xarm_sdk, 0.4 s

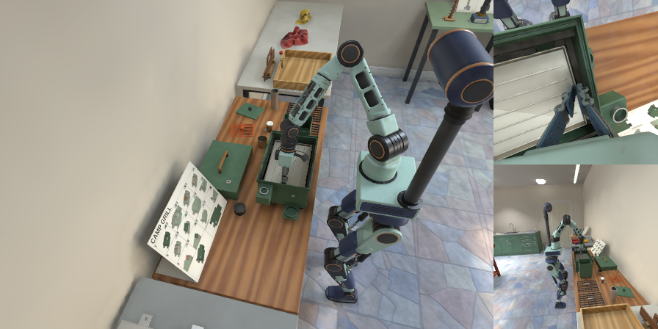R 405 36 155, 1 22 -98, 2 98 22, 9. Base. Camera 301 971 1304, 19 -65 -74, -97 -23 -5
arm.set_servo_cartesian([405.0, 35.8, 155.0, 167.2, 0.3, 179.0])
arm.set_gripper_position(58)
base.move(0.0, 0.0, 0.0)

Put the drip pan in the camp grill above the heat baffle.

arm.set_servo_cartesian([405.6, 28.2, 214.8, 167.2, 0.3, 179.0])
arm.set_gripper_position(234)
base.move(0.0, -0.1, 0.0)
